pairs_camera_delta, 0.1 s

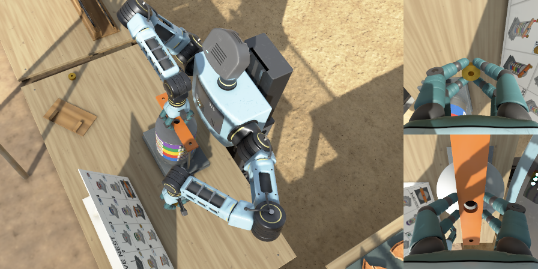R -91 -50 1368, -7 46 88, 87 -40 28, 37, tips 19 -26 130, 19 27 130, -19 27 131, -19 -26 131. L -98 241 1379, -8 46 89, -92 31 -24, 5, tips 19 11 129, 19 -11 129, -19 -11 129, -19 11 130. Base. Camera 1458, 8 -46 -88

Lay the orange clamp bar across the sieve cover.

R: position x=+1 y=+2 z=+4 rotation rx=+0.1 ry=+0.2 rz=-0.1 grip=-15 thumb thumb_x=+0 thumb_y=+23 thumb_z=-8 index index_x=+0 index_y=-38 index_z=-18 middle middle_x=+0 middle_y=-38 middle_z=-18 ring ring_x=+0 ring_y=+36 ring_z=-17 | L: position x=+0 y=+0 z=+0 grip=-5 thumb thumb_x=-2 thumb_y=-9 thumb_z=-4 index index_x=+4 index_y=+18 index_z=-9 middle middle_x=+4 middle_y=+15 middle_z=-7 ring ring_x=+4 ring_y=-18 ring_z=-9 | base forward=+0 left=+0 turn_left=+0.0
